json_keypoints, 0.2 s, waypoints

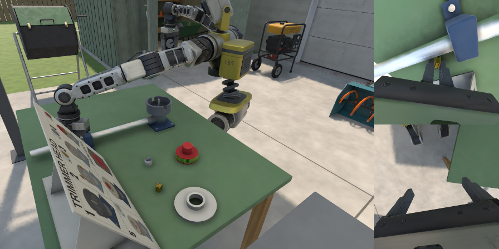R 341 14 229, 0 0 -100, 0 100 0, 110. L 198 777 21, -8 12 -99, -84 -54 0, 12. Base. Camera -471 1127 553, 44 -73 -52, -84 -54 6
{"right": {"points": [341.1, 13.5, 349.0, 341.2, -51.5, 229.0, 341.1, 78.5, 229.0]}, "left": {"points": [206.9, 763.1, 140.0, 184.1, 768.4, 21.2, 211.0, 785.9, 21.2]}, "base": [0.0, 0.0, 0.000]}

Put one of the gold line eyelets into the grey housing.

{"right": {"points": [341.3, 13.3, 349.3, 341.3, -51.7, 229.3, 341.3, 78.3, 229.3]}, "left": {"points": [207.9, 759.4, 167.7, 190.3, 767.3, 48.8, 206.9, 778.5, 48.8]}}
